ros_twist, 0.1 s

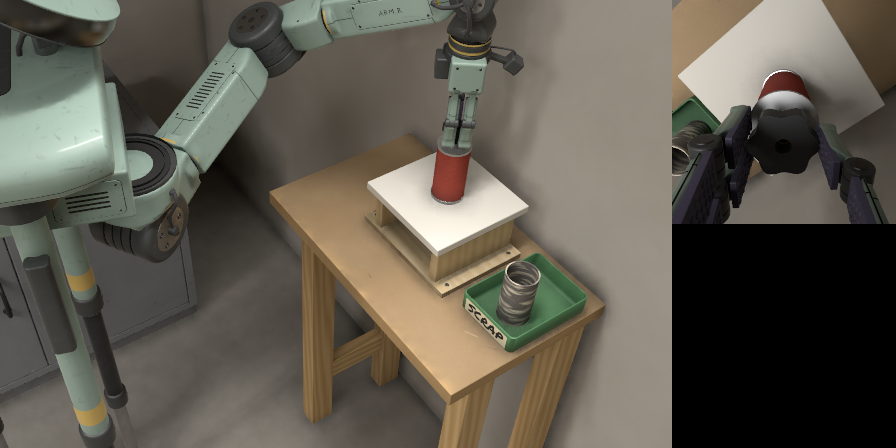R 744 63 1036, -1 0 -100, 32 95 0, 46. Base. Camera 253 -955 1897, 20 69 -70, 97 -26 2

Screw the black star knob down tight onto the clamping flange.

twist: {linear: {x: 0.000, y: 0.000, z: 0.000}, angular: {x: 0.00, y: 0.00, z: 0.70}}
gripper: {position: 0.057}
cmd_vel: {linear: {x: 0.000, y: 0.000}, angular: {z: 0.00}}
